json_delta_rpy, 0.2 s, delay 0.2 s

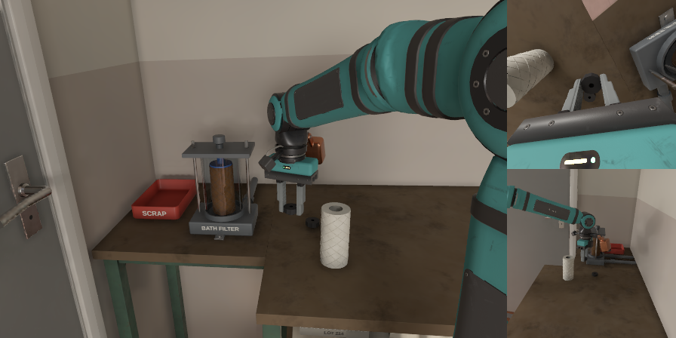R 578 -131 86, 0 0 -100, 85 52 0, 32. Camera -50 324 469, 81 -47 -35, -51 -86 -4

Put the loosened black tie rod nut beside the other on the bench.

{"arm": {"position": {"x": 0.4, "y": 0.2, "z": -11.7}, "rotation": {"roll": -0.1, "pitch": -0.1, "yaw": 0.0}, "grip": 0.00}}
